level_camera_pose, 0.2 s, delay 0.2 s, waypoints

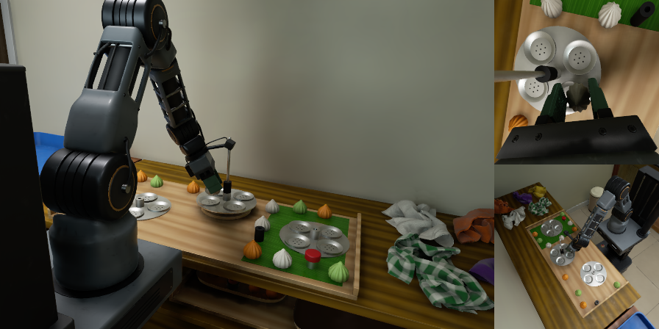R -72 356 908, 50 86 4, 7 0 -100, 37. Base. Camera 466, 2 30 95, 100 -7 0
R482589477550586504507500400037 B500500500

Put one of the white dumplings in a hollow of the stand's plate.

R479595483550587504508500400036 B500500499
